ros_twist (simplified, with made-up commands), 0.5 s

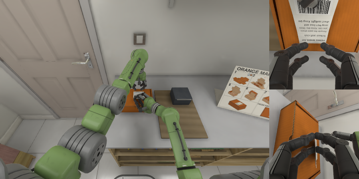R 554 -18 976, 69 61 -39, 49 0 87, 0, tips 18 -4 142, 18 7 143, -18 8 142, -18 -3 142. L 666 -28 971, 5 0 -100, 0 100 0, 27, tips 19 21 147, 18 -21 147, -18 -21 147, -18 21 146. Base. Head 0 48. Camera 112 -2 1563, 67 0 -75, 0 -100 0

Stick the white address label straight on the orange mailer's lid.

right_twist: {linear: {x: 0.001, y: 0.001, z: -0.002}, angular: {x: 0.00, y: 0.00, z: 0.00}}
right_gripper: {position: 0.000}
right_thumb: {thumb_x: 0.000, thumb_y: 0.031, thumb_z: -0.020}
right_index: {index_x: 0.000, index_y: -0.041, index_z: -0.030}
right_middle: {middle_x: 0.000, middle_y: -0.039, middle_z: -0.029}
right_ring: {ring_x: 0.000, ring_y: 0.039, ring_z: -0.031}
left_twist: {linear: {x: 0.001, y: 0.000, z: 0.000}, angular: {x: 0.00, y: 0.00, z: 0.00}}
left_gripper: {position: 0.027}
left_thumb: {thumb_x: 0.000, thumb_y: 0.000, thumb_z: 0.000}
left_index: {index_x: 0.000, index_y: 0.000, index_z: 0.000}
left_middle: {middle_x: 0.000, middle_y: 0.000, middle_z: 0.000}
left_ring: {ring_x: 0.000, ring_y: 0.000, ring_z: 0.000}
cmd_vel: {linear: {x: 0.000, y: 0.000}, angular: {z: 0.000}}
head: {pan: 0.00, tilt: 0.00}
